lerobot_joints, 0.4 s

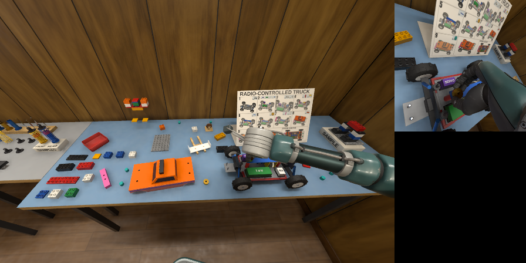R joints 89 46 -95 122 48 -96 107, 512 -134 934, 4 0 -100, 86 -51 3, 16, tips 15 29 124, 24 59 125, 6 61 125, -10 43 56, -22 42 51. Torso joints 663. Base. Camera 136 14 1390, 72 16 -67, 21 -98 0
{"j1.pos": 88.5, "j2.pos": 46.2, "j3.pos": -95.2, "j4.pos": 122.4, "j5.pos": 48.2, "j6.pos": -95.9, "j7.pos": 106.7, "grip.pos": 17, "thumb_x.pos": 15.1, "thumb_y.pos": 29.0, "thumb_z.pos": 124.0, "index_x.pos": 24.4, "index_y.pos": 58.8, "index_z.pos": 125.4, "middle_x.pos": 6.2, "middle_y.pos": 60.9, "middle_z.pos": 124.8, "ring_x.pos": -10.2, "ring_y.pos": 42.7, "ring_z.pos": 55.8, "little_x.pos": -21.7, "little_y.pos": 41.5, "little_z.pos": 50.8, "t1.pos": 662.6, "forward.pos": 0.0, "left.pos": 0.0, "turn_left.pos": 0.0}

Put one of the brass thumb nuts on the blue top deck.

{"j1.pos": 89.7, "j2.pos": 31.6, "j3.pos": -96.2, "j4.pos": 105.1, "j5.pos": 67.7, "j6.pos": -117.5, "j7.pos": 146.8, "grip.pos": 1, "thumb_x.pos": 17.2, "thumb_y.pos": 45.3, "thumb_z.pos": 119.1, "index_x.pos": 22.5, "index_y.pos": 50.3, "index_z.pos": 122.5, "middle_x.pos": 5.6, "middle_y.pos": 51.0, "middle_z.pos": 120.2, "ring_x.pos": -10.5, "ring_y.pos": 42.2, "ring_z.pos": 56.3, "little_x.pos": -21.0, "little_y.pos": 40.7, "little_z.pos": 51.7, "t1.pos": 664.5, "forward.pos": -0.1, "left.pos": 0.1, "turn_left.pos": 0.0}
